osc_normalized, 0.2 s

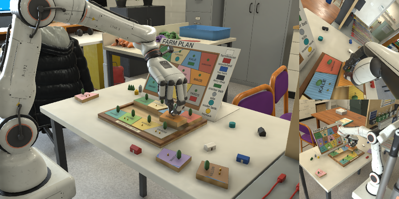R 552 -204 875, -4 -10 -99, -16 -98 10, 2, tips 21 55 176, 34 77 178, 9 79 178, -15 61 79, -31 59 72. Base. Camera -195 -837 1284, 66 67 -35, 71 -70 -1

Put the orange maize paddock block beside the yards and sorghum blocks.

[0.007, -0.006, -0.037, 0.000, 0.000, 0.000, 1.00, 0.000, 0.000, 0.000, 0.000, 0.000, 0.000, 0.000, 0.000, 0.000, 0.000, 0.000, 0.000, 0.000, 0.000, 0.000, 0.000, 0.000, 0.000]
